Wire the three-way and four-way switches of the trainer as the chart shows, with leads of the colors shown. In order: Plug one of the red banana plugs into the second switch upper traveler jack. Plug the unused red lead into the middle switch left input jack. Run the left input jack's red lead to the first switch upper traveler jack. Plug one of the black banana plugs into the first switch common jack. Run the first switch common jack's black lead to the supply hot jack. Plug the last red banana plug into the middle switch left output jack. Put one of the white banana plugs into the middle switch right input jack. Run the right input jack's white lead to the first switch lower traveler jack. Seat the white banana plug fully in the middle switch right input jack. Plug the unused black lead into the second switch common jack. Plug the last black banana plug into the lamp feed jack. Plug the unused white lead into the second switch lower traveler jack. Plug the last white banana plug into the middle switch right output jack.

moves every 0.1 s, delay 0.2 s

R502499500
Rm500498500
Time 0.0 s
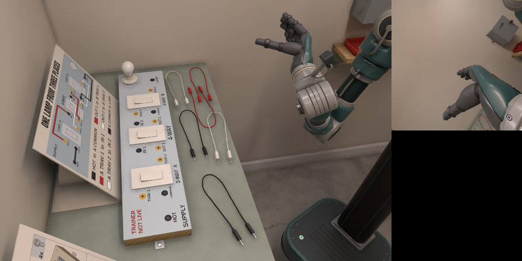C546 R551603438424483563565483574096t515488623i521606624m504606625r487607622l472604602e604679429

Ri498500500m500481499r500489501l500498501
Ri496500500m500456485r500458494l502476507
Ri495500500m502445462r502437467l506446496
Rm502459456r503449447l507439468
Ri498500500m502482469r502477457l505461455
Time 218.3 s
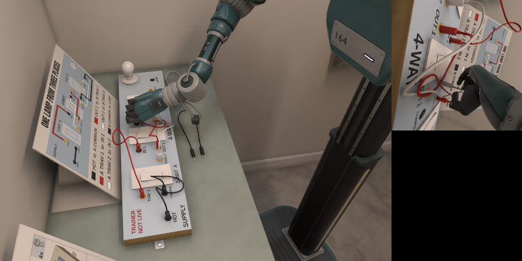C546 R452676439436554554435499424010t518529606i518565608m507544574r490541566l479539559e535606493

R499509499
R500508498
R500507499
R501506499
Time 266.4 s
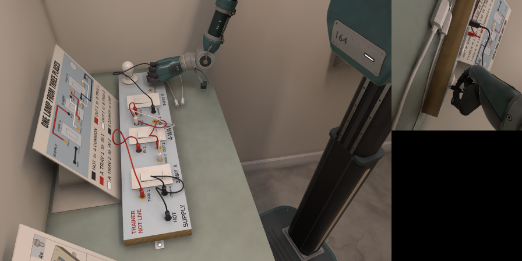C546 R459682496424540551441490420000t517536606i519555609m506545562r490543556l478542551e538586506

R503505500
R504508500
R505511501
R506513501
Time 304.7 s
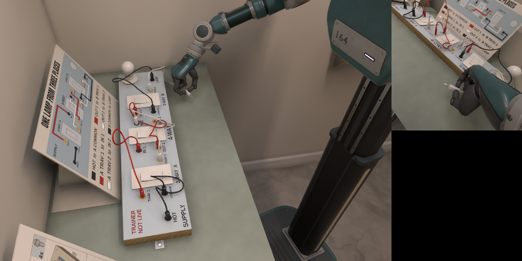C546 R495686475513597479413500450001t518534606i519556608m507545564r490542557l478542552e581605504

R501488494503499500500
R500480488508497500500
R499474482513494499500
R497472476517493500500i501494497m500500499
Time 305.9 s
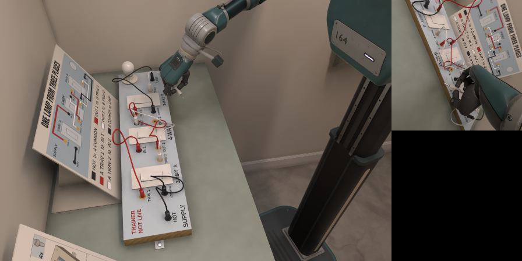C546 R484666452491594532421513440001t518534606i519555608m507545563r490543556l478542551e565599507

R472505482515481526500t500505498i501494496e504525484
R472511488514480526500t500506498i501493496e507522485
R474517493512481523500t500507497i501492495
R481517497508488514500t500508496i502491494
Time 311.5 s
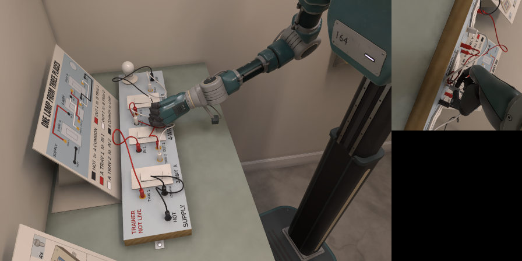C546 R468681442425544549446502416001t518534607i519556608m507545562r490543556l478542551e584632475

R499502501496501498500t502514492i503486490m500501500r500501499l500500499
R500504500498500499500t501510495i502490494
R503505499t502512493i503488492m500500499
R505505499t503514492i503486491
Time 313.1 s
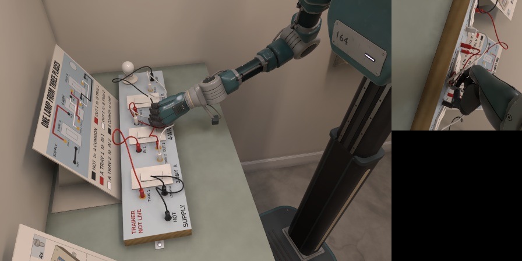C546 R468683443426548547446499416000t516537606i518556610m507545562r490544555l478542551e584632475

R506514502
hold
hold
hold
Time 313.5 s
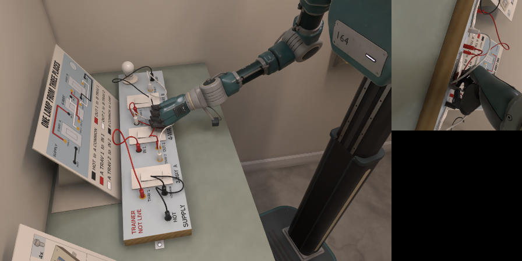C546 R468685443426548547446498416000t515537606i518557610m507545562r490544555l478542551e586633473

R503503500t505517490i505479485
R501497498t504515492i504480487
R500496498t504513493i504482488
Rt503513493i503483489
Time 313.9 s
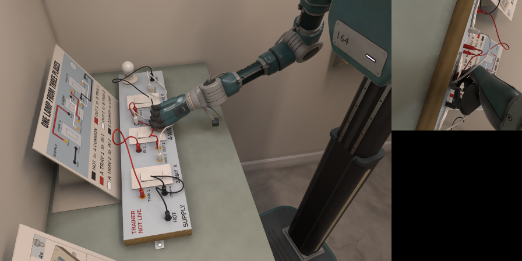C546 R468684443427549547445499416000t515537606i518557610m507545562r490544555l478542551e585632474

Rt502511494i503486490
Rt502511494i503485490
hold
R501498499t501507496i502491493m500499503r500499502l500499501
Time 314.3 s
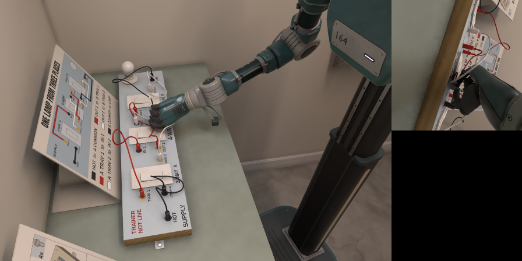C546 R468684443427549547445499416000t517536607i519556610m507545562r490544555l478542551e584632475

Rt501498498i500502496m500498507r500498506l501498505
Rt500492500i499510498m499500508r500498506
Rt500491500i499511498m499501506r500498508l501499507
Rm500500505r500499505
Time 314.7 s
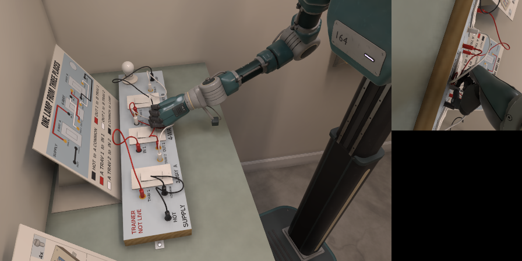C546 R468683443427549547445499416003t518534605i518559607m507543568r490542561l479540555e584632475

Ri500503500m500499504r500499503
Rr500500501l500500501
R501499499
R504495498t500501500i500499500
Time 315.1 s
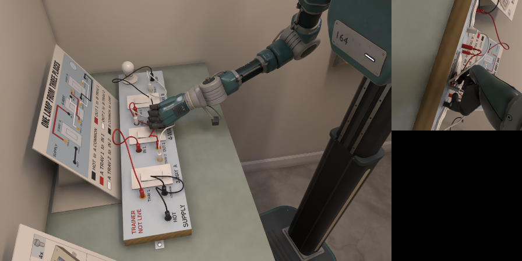C546 R468683443427549547445499416014t517527606i518567608m506543574r490540566l479539559e584632475

R507490496
R510485494499500497500
R511481493497500495500
R513478492495500493500
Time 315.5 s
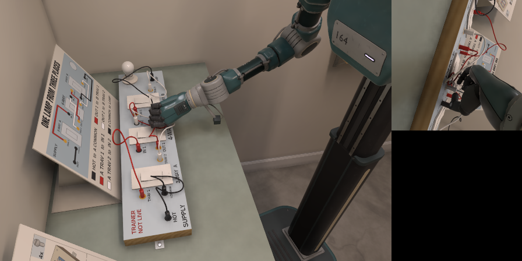C546 R470680441428550547445500416013t517527606i518566608m506543574r490540566l479539559e584629478

R515478491494500491500
R514477491495500491500
R512479492495500491500
R507487494
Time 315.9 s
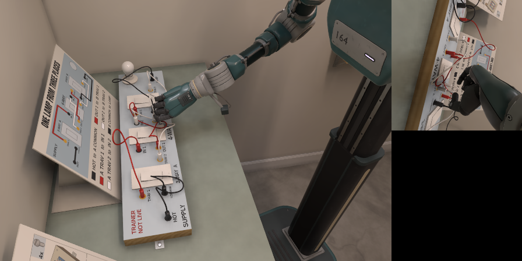C546 R476671437434562543446499416012t517528606i518566608m506543574r490540566l479539559e579621490

R503495497
hold
hold
hold
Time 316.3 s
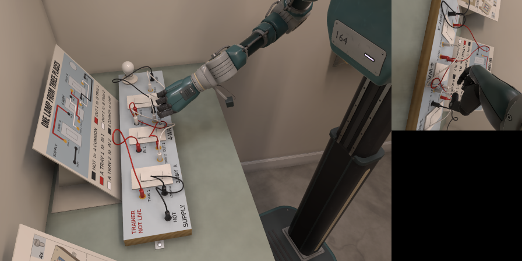C546 R477668436437566541445499416012t517528606i518566608m506543574r490540566l479539559e577619493

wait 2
R505500499
R511499499
R520497499
R528495498
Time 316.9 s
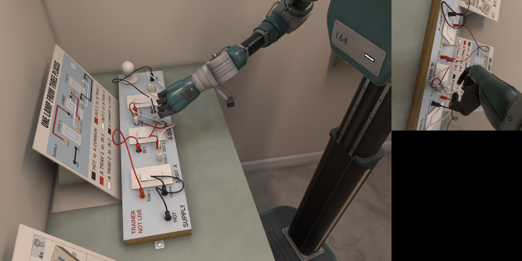C546 R479668436437566541445499416012t517528606i518566608m506543574r490540566l479539559e579619493

R533491498e526489505
R534487498
R532482499
R529478499
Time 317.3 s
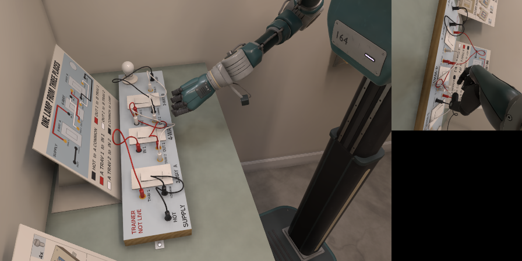C546 R492664436437566541446500416012t517528606i518566608m506543574r490540566l479539559e590615494

R522475498
R515475498
R508479498
R503487499
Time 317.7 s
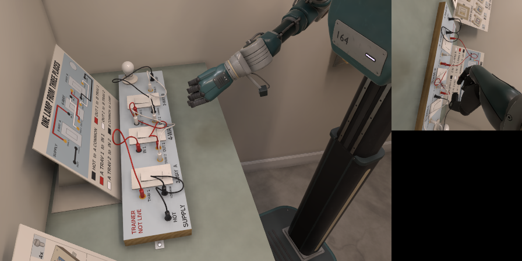C546 R502654436436565541446500416012t517528606i518566608m506543574r490540566l479539559e597609497

R500494499
R500498499
hold
hold
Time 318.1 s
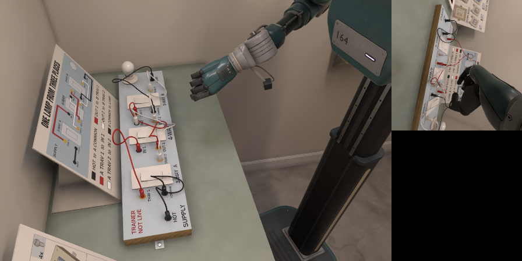C546 R502650436437565541446500416012t517528606i518566608m506543574r490540566l479539559e597607498

hold
hold
hold
R499500498
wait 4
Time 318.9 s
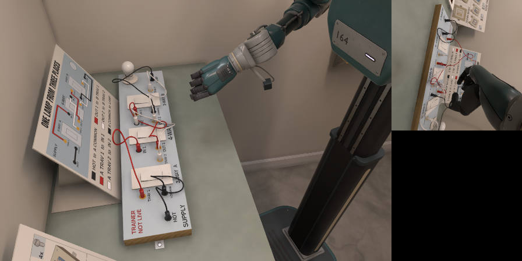C546 R502650435437565541446500416012t517528606i518566608m506543574r490540566l479539559e597607498

hold
hold
hold
hold
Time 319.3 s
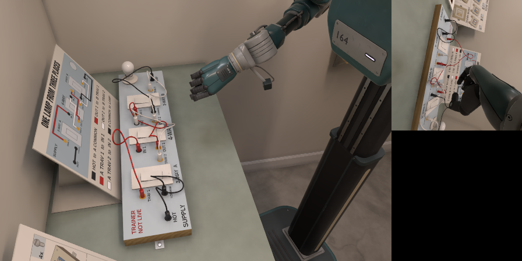C546 R502650435437565541446500416012t517528606i518566608m506543574r490540566l479539559e597607498

hold
hold
hold
hold
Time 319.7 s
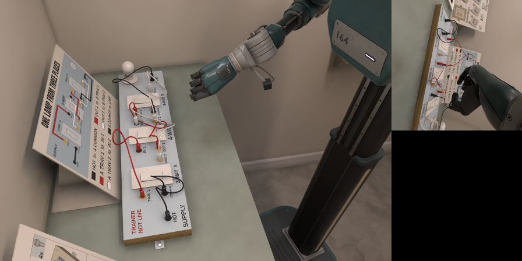C546 R502650435437565541446500416012t517528606i518566608m506543574r490540566l479539559e597607498

done
